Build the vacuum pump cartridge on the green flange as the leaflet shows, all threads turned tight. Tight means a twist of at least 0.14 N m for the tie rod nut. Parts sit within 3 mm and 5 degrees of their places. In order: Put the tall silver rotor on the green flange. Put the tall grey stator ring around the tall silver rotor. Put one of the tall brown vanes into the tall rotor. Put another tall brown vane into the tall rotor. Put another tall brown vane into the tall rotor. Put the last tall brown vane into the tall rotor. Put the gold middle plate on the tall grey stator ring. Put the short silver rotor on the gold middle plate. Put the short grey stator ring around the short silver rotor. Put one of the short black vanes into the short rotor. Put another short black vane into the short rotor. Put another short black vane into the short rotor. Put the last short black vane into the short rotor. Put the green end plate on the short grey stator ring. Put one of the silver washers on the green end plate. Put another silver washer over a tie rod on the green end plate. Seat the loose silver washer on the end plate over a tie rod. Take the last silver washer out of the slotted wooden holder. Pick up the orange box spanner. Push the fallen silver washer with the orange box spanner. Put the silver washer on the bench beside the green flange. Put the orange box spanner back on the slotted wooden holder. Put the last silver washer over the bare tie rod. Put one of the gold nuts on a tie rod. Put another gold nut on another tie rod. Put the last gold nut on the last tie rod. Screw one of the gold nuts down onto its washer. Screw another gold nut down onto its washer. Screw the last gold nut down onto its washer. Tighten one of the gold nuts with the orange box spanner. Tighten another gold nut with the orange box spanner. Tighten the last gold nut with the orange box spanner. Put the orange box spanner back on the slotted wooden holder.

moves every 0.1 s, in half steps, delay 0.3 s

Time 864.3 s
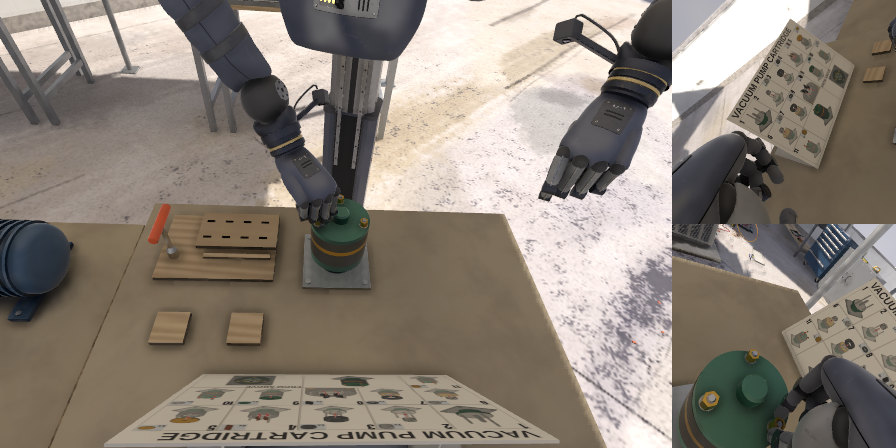C549 R503624364503600498554497416000t514535624i517558625m507544567r490540559l479540554e437516389 L584586347499600499562501578015t517474606i517432608m507456574r490460566l479461559e649525427

R502500499498608501500e527624486
R500500500499602503500i502485494m500501499r500501499l500501499
R500500500501590502500
R500500500501562502500
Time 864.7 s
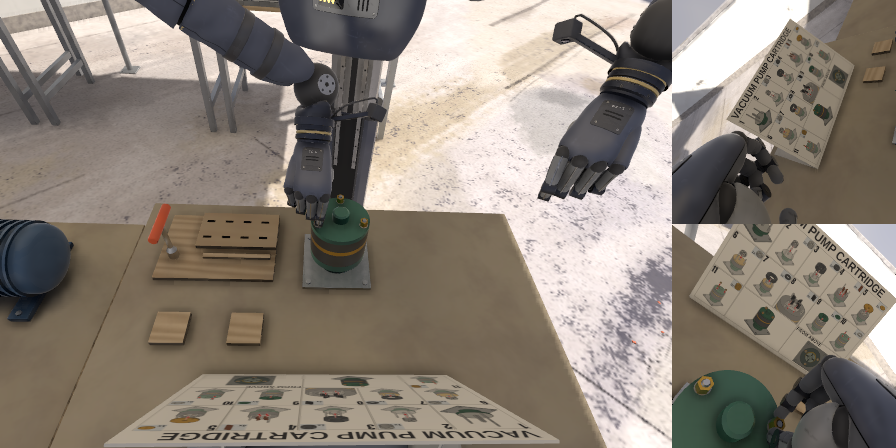C549 R503624364500600497466497406000t514536624i517558625m507544564r490541557l478541552e439541386 L584586347499600499562501578015t517474606i517432608m507456574r490460566l479461559e649525427

R500500500498526501500
R498500501498506501500
hold
Rt503517494i502486495r499501500
